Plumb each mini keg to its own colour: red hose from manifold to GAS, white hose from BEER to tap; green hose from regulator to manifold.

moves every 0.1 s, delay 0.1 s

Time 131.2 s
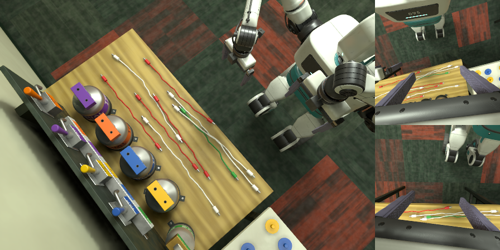C577 R551777375500600500554500416128e569700448 L592714313500600500554500416128e657683300

hold
R500498500 L500498500
R500492500e500492500 L500492500e500492500
R500484500e500483500 L500484500e501483499
R500478500e500478500 L500478500e500478500
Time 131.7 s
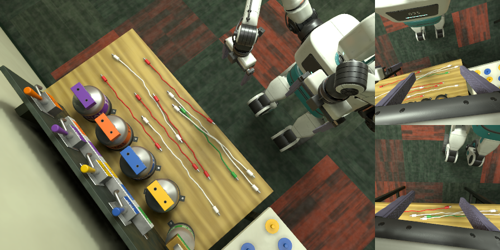C577 R550773375500600500554500416128e569696448 L592710313500600500554500416128e657679300

R500474500e501478500 L500474500e499478505
R500475500e501479500 L500475500e499478507
R500479500e500480500 L500479500e500479502
R500480500e500480500 L500480500e500479501
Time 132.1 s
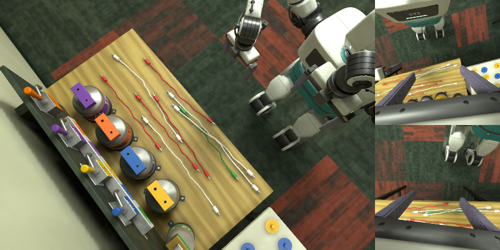C577 R551762375500600500554500416128e570687448 L592699313500600500554500416128e657670302

R500480500e500479500 L500480500e500479501
R500481500e500479500 L500480500e500480498
R500480500e500479500 L500480500e500480499
R500481500e499480500 L500482500e499481495
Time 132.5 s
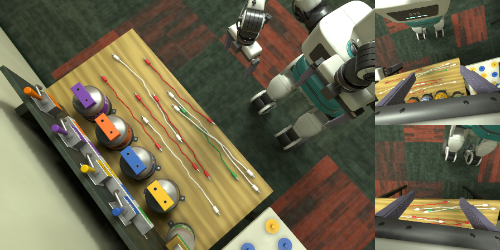C577 R551753375500600500554500416128e570677448 L592690313500600500554500416128e657661302

R500487500e498482500 L500487500e502481493
R500495500
L500499500
R500500500
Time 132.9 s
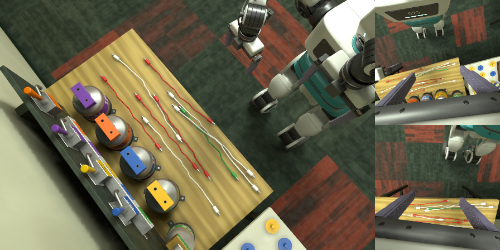C577 R551750375500600500554500416128e569673448 L592687313500600500554500416128e657656300

hold
hold
hold
R499500500
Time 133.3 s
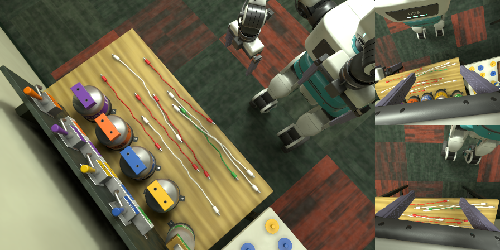C577 R551750375500600500554500416128e569673448 L592687313500600500554500416128e657656300

R496500499498500501500
R492500497497500503500
R489500496495499504500e503500506
R485499495493499506500e505500509
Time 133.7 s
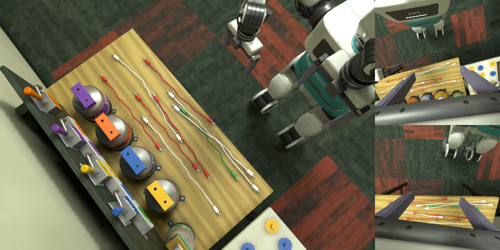C577 R548750374497600496554498416128e569673449 L592687313500600500554500416128e657656300

R481498494492498507500e505502511
R478497493491498508500e504504513
R475495491489497510500e505505515
R472493490488497512500e507506517
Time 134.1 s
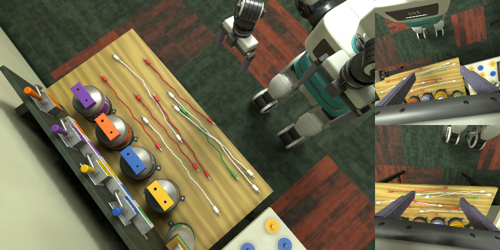C577 R538749371484597481558493419128e572675455 L592687313500600500554500416128e657656300

R471490490487496513500e507508518
R470486489486494514500e507509520
R470483488485493516500e507511521
R471479487484492518500e508513522
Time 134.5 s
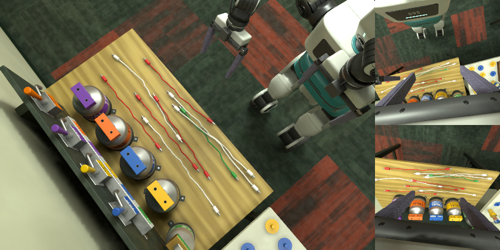C577 R525743366467585459566489426128e575679463 L592687313500600500554500416128e657656300

R474474486483491519500e508515522
R478470486483490521500e508517522
R483466486483489523500e507519522
R488462487483487525500e507522522
